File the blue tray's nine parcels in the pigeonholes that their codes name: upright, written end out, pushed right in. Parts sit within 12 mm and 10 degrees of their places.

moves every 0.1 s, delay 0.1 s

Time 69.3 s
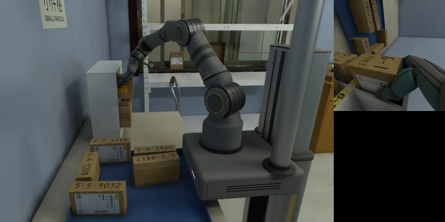C520 R451561504433574495509501400045t513510605i518567606m504567606e518509468

R499494499t500499500i500502500m500503500
Rt500499500i500503500m500504500
Rt500494500i500505500m499508500
Rt500495500m499509500
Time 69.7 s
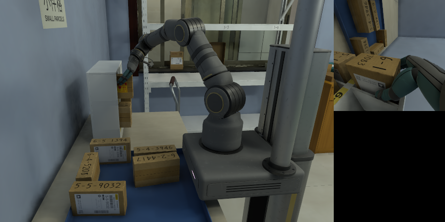C520 R451560504433574495509501400050t513507605i518571606m505569605e519509467

Rt500497500m498509500
Rt500500499m498509500
R504500499t500501500m498508500
R515499501
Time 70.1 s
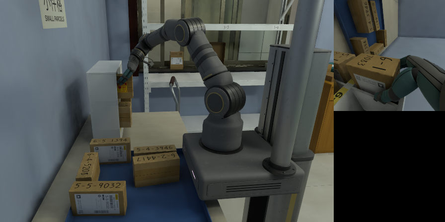C520 R451560504433574495509501400058t513505604i518573606m503577605e519509467

R532499503m500496500
R547499505m501494500
R553499505
R553500505
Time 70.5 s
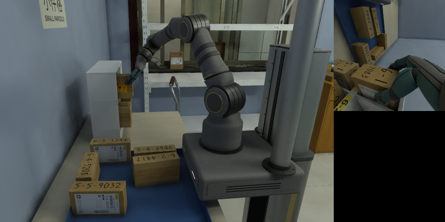C520 R462560505433574495509501400056t513505605i518573606m503575605e522506466

R543501507500503499500
R527504512500510499500
R509505515500517499500
R492506515500521500500
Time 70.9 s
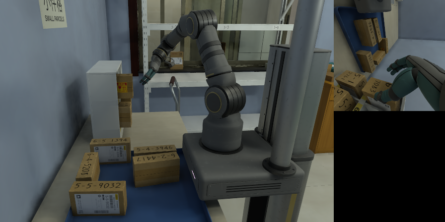C520 R475560508433574499503501400056t513505605i518573606m503574605e528503464

R481505511500518500500
R473503505500511500500
R472501500500505500500
R475500498
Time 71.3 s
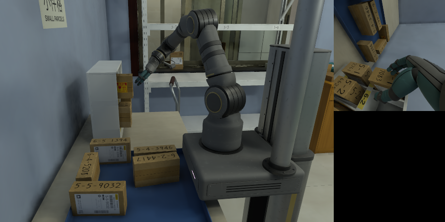C520 R469562512434574511484501401056t513505605i518573606m503574605e528502463

R482500498
hold
hold
Rm499502501
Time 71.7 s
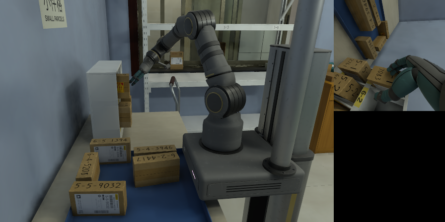C520 R464562511434574512484501401055t513505605i518573606m504571604e526503463

hold
Rm498503502
R499500500t500501500i500499500m499502501
R509500501500500499500t500505500i500498500m499500500
R522500502499500497500t500512500i499493500m499497500
R535499503498498492500t501519498i499488499m500494499
R540499502496497486500t500496500i500502500m500502500
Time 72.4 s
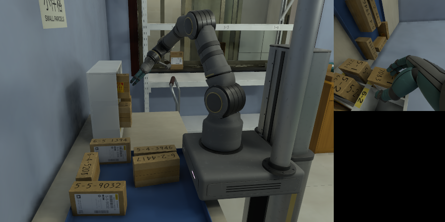C520 R467562512435575512484501401048t513510605i518571606m503571605e527502463

R530501495495495482500m500504500
R517504487495495480500
R500506479495494478500e493502499
R489507473495493477500
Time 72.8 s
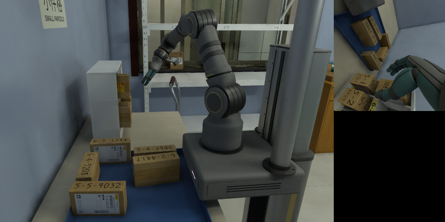C520 R479563510451587504489499401052t513507605i518572606m504572605e527502463

R482507471495493477500
R480507469495493477500
R479507467496493477500
R480506464497492476500
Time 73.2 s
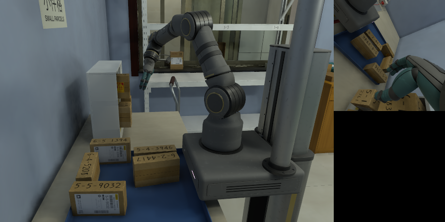C520 R474565500476597496496495400053t513506605i518572606m504572605e521504462

R481507461498492476500
R482506458498492476500
R484506454499493477500
R485506451500493477500
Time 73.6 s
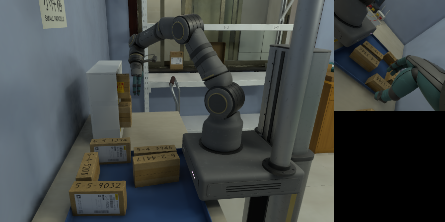C520 R469568488500600493503493400053t513506605i518572606m504572605e515506460

R488507446502494477500
R491511443503494477500
R498518441504495476500
R505527442505495476500
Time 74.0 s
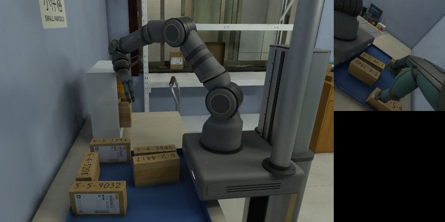C520 R466570471527596495508493401053t513506605i518572606m504572605e509508454

R514536447506496477500
R521544454506497479500
R525550462506498482500e487508489
R525552469505499485500
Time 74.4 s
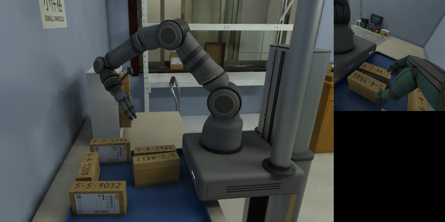C520 R470581453552585503512497401053t513506605i518572606m504572605e504510447

R520546479504500490500
R513537487502500495500
R506523494
hold
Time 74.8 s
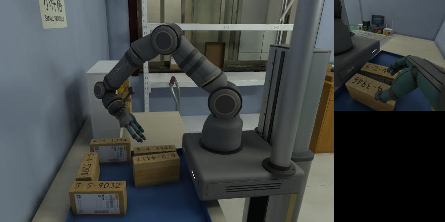C520 R478597444564577508513500401054t513506605i518572606m504572605e499514445

hold
R500500500
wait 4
R501499501
hold
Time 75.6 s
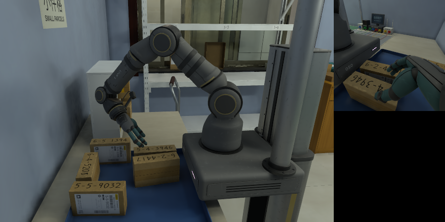C520 R479599444564577508513500401054t513506605i518572606m504572605e499514445

hold
hold
hold
R504508501
R508516502500501499500
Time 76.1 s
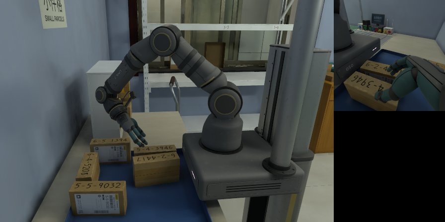C520 R479599444563577508513500401054t513506605i518572606m504572605e499514445

R510522503
R508523503
R505522502
R503521501e491511497
